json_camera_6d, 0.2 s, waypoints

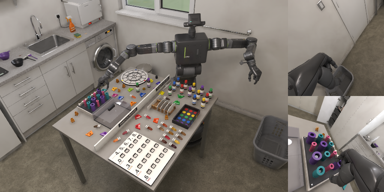R -353 -66 1971, 1 80 60, -99 9 -11, 29, tips 14 17 124, 15 79 125, 7 43 69, -10 41 61, -22 40 54. L 913 -121 1890, 5 77 63, -50 -53 68, 19, tips 15 -23 124, 15 -71 126, 6 -44 74, -10 -40 66, -22 -39 60. Base. Camera 1313, -6 -77 -63
{"right": {"position": [-0.353, -0.066, 1.971], "rotation": [0.141, 0.595, -0.791, -0.990, 0.091, -0.108], "gripper": 0.029, "thumb": [0.014, 0.017, 0.124], "index": [0.015, 0.079, 0.125], "middle": [0.007, 0.043, 0.069], "ring": [-0.010, 0.041, 0.061], "little": [-0.022, 0.040, 0.054]}, "left": {"position": [0.913, -0.121, 1.890], "rotation": [-0.862, 0.356, -0.361, -0.504, -0.526, 0.685], "gripper": 0.019, "thumb": [0.015, -0.023, 0.124], "index": [0.015, -0.071, 0.126], "middle": [0.006, -0.044, 0.074], "ring": [-0.010, -0.040, 0.066], "little": [-0.022, -0.039, 0.060]}, "base": [0.000, 0.000, 0.000]}

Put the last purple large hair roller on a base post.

{"right": {"position": [-0.301, -0.052, 1.948], "rotation": [0.135, 0.598, -0.790, -0.991, 0.096, -0.097], "gripper": 0.029, "thumb": [0.015, 0.017, 0.124], "index": [0.015, 0.076, 0.125], "middle": [0.007, 0.043, 0.073], "ring": [-0.010, 0.041, 0.062], "little": [-0.022, 0.040, 0.057]}, "left": {"position": [0.914, -0.120, 1.890], "rotation": [-0.862, 0.356, -0.361, -0.504, -0.527, 0.684], "gripper": 0.020, "thumb": [0.015, -0.023, 0.124], "index": [0.015, -0.071, 0.126], "middle": [0.006, -0.043, 0.075], "ring": [-0.010, -0.040, 0.066], "little": [-0.021, -0.039, 0.060]}, "base": [0.000, 0.000, 0.000]}
